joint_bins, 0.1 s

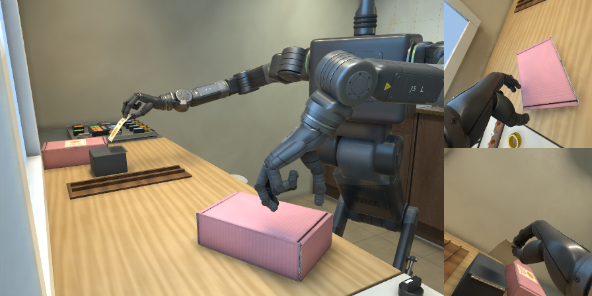R joints 117 120 -124 98 -63 -11 139, 375 -695 1031, 72 -32 -62, 56 -25 79, 0, tips 15 42 123, 24 52 124, 7 52 125, -10 42 56, -22 42 51. L joints 84 21 -75 56 93 -74 -36, 605 102 980, -7 16 -99, -38 91 17, 62, tips 15 -8 124, 24 -86 126, 6 -85 125, -10 -40 66, -21 -39 60. Torso joints 317. Base. Camera 1127 376 1223, -74 -62 -24, -64 77 -3

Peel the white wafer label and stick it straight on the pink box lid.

119 126 130 135 136 120 124 1 128 128 128 128 128 128 128 128 128 128 128 128 128 128 128 128 128 128 128 128 128 128 164 128 128 128 128 128 128 128 128 128 128 128 128 128 128 128 128 128 128 128
